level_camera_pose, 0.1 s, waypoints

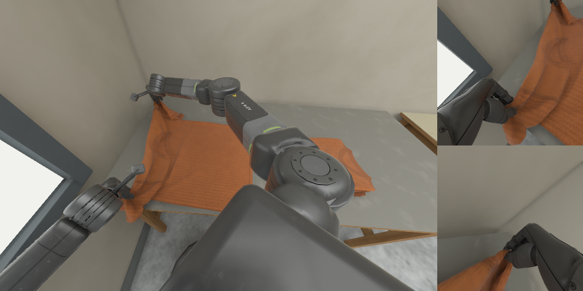R -316 452 689, -7 95 32, -59 -29 75, 0, tips 15 40 124, 22 52 126, 3 47 125, -13 46 122, -28 49 109. L -290 501 196, 10 99 14, 80 0 -60, 0, tips 14 -38 125, 21 -51 126, 4 -51 126, -12 -47 122, -27 -49 109. Base. Head -50 48. Camera 575, 3 76 65, 100 -3 0
R421613422493595532441471575000t500500500i500500500m500500500r500500500l500500500 L428625299510599514580500440000t500500500i500500500m500500500r500500500l500500500 B500500500 E500500

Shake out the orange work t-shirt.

R421616422492595532441470575000t504531485i497480491m502492496r500501500l500501500 L427627299511598515580501439000t505468485i498519491m501509495l499500500
